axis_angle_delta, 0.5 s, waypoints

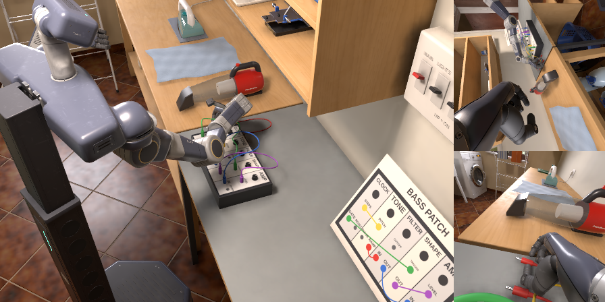R 578 75 847, -33 23 -91, 59 81 -1, 9, tips 18 30 107, 18 64 108, 6 43 74, -10 40 66, -21 39 59. L 425 518 1111, 82 0 -57, 0 100 -1, 8, tips 18 -30 107, 18 -64 108, 7 -43 74, -10 -40 66, -21 -39 60. Base. Camera -356 -1067 2053, 49 56 -67, 73 -68 -3

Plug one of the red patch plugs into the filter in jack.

right position: 0.3 0.3 -0.2; rotation: 0.20 0.26 -0.94 0.2; gripper: 0.5; thumb: -0.1 0.4 0.0; index: 0.0 -0.5 0.0; middle: 0.0 0.0 0.0; ring: 0.0 0.0 0.0; little: 0.1 -0.1 -0.1
left position: 0.0 0.0 0.0; gripper: 0.8; thumb: 0.0 0.0 0.0; index: 0.0 0.0 0.0; middle: 0.0 0.0 0.0; ring: 0.0 0.0 -0.1; little: 0.0 0.0 0.0
base: 0.0 0.0 0.0
